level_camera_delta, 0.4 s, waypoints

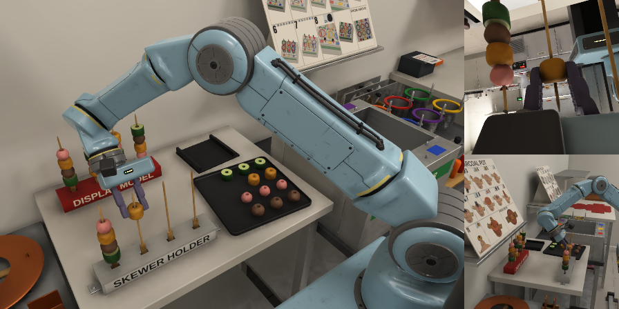R -201 509 540, 37 76 -53, 82 0 57, 28. Base. Camera 669, 0 57 82, 100 0 0

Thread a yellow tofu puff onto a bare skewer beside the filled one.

R500569500500500500498
